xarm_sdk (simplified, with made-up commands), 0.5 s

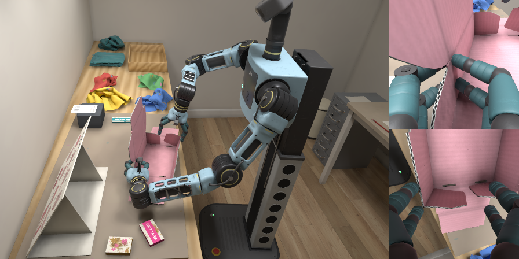R 403 -38 902, 23 -1 -97, 97 -11 23, 88, tips 18 -52 131, 19 52 131, -19 52 131, -19 -52 131. L 542 131 859, 20 -96 -22, -98 -17 -14, 0, tips 19 3 124, 19 -9 129, -19 -5 127, -19 8 126. Base. Camera 403 1037 1669, -8 -82 -57, -100 4 8
right.set_servo_cartesian([403.3, -38.2, 902.1, 166.4, -0.8, 83.4])
right.set_gripper_position(669)
right.move_thumb(18.5, -52.3, 130.9)
right.move_index(18.6, 51.9, 131.3)
right.move_middle(-18.6, 51.5, 131.1)
right.move_ring(-18.6, -52.3, 131.0)
left.set_servo_cartesian([541.6, 130.7, 859.4, -147.0, -74.9, -112.3])
left.set_gripper_position(0)
left.move_thumb(18.9, 3.3, 124.4)
left.move_index(18.6, -8.8, 128.6)
left.move_middle(-18.6, -5.0, 127.1)
left.move_ring(-18.6, 7.5, 125.9)
base.move(0.0, 0.0, 0.0)

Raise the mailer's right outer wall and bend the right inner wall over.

right.set_servo_cartesian([405.5, -111.4, 919.1, 176.1, -24.6, 84.2])
right.set_gripper_position(667)
right.move_thumb(18.5, -52.6, 130.9)
right.move_index(18.6, 51.6, 130.7)
right.move_middle(-18.6, 51.8, 131.1)
right.move_ring(-18.6, -52.3, 131.1)
left.set_servo_cartesian([541.3, 128.6, 849.3, -148.4, -75.1, -111.0])
left.move_thumb(18.1, -9.4, 116.7)
left.move_index(18.6, 23.6, 104.2)
left.move_middle(-18.6, 24.0, 105.1)
left.move_ring(-18.6, -22.7, 105.4)
